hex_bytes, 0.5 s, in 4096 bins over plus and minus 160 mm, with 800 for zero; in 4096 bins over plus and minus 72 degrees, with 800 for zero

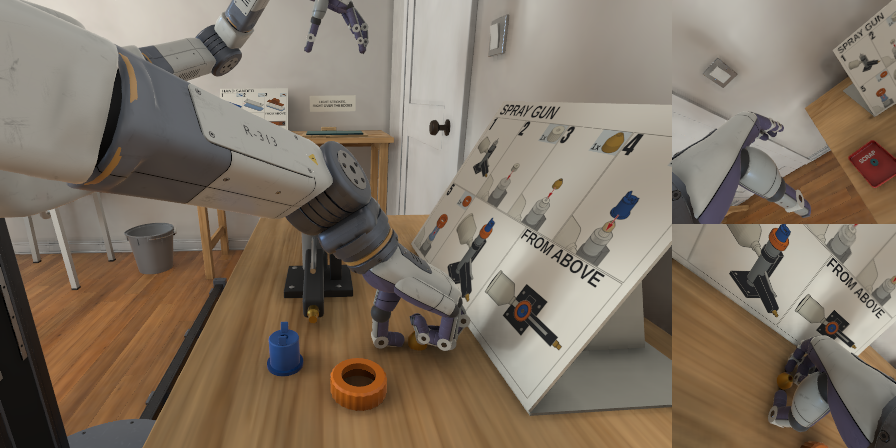R 91 280 386, 0 100 0, 100 0 3, 16, tips 17 25 106, 17 69 107, 6 43 74, -10 40 66, -21 39 60. L 0 -103 926, 0 100 0, -100 0 -4, 96, tips 15 12 123, 21 -106 124, 4 -106 125, -13 -107 122, -28 -104 102. Camera 276, 0 31 95, 100 1 0

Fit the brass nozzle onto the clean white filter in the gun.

800800800800800800ED08058247EB8067CF7E38008007C28018007C08078007C2800800800800800800000800800800800800800800800800800800800800800800
